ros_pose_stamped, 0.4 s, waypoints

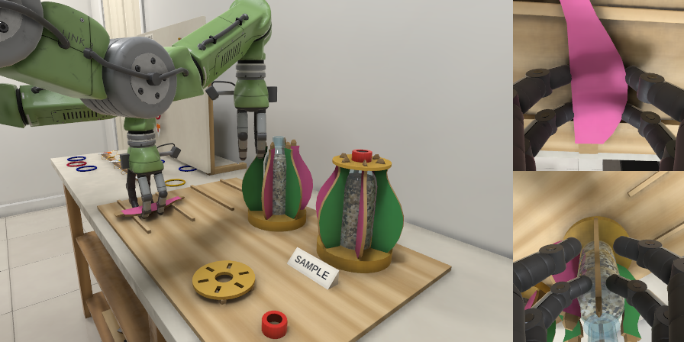R 537 -110 918, 3 2 -100, 68 73 4, 25, tips 18 -21 145, 18 20 145, -18 14 145, -18 -14 145. L 399 93 774, 0 0 -100, -15 -99 0, 38, tips 19 27 146, 18 -27 146, -18 -27 146, -18 27 146. Base. Camera 35 -583 1066, 71 65 -27, 67 -74 1
right_pose: {position: {x: 0.5375, y: -0.1098, z: 0.9177}, orientation: {x: 0.367, y: 0.930, z: 0.017, w: 0.011}}
right_gripper: {position: 0.0251}
right_thumb: {thumb_x: 0.0184, thumb_y: -0.0210, thumb_z: 0.1455}
right_index: {index_x: 0.0184, index_y: 0.0201, index_z: 0.1453}
right_middle: {middle_x: -0.0184, middle_y: 0.0140, middle_z: 0.1451}
right_ring: {ring_x: -0.0184, ring_y: -0.0140, ring_z: 0.1447}
left_pose: {position: {x: 0.3988, y: 0.0932, z: 0.7738}, orientation: {x: 0.997, y: -0.076, z: 0.000, w: 0.001}}
left_gripper: {position: 0.0384}
left_thumb: {thumb_x: 0.0189, thumb_y: 0.0271, thumb_z: 0.1462}
left_index: {index_x: 0.0184, index_y: -0.0273, index_z: 0.1461}
left_middle: {middle_x: -0.0184, middle_y: -0.0271, middle_z: 0.1461}
left_ring: {ring_x: -0.0184, ring_y: 0.0271, ring_z: 0.1459}
base: {forward: 0.0000, left: 0.0000, turn_left: 0.000}

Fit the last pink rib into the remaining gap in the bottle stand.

right_pose: {position: {x: 0.5370, y: -0.1097, z: 0.9205}, orientation: {x: 0.367, y: 0.930, z: 0.017, w: 0.011}}
right_gripper: {position: 0.0233}
right_thumb: {thumb_x: 0.0184, thumb_y: -0.0204, thumb_z: 0.1463}
right_index: {index_x: 0.0184, index_y: 0.0202, index_z: 0.1467}
right_middle: {middle_x: -0.0184, middle_y: 0.0203, middle_z: 0.1467}
right_ring: {ring_x: -0.0184, ring_y: -0.0205, ring_z: 0.1462}
left_pose: {position: {x: 0.3988, y: 0.0932, z: 0.7772}, orientation: {x: 0.997, y: -0.076, z: 0.001, w: 0.001}}
left_gripper: {position: 0.0234}
left_thumb: {thumb_x: 0.0181, thumb_y: 0.0041, thumb_z: 0.1375}
left_index: {index_x: 0.0184, index_y: 0.0051, index_z: 0.1326}
left_middle: {middle_x: -0.0184, middle_y: 0.0054, middle_z: 0.1325}
left_ring: {ring_x: -0.0184, ring_y: -0.0047, ring_z: 0.1332}
base: {forward: -0.0001, left: 0.0001, turn_left: 0.000}
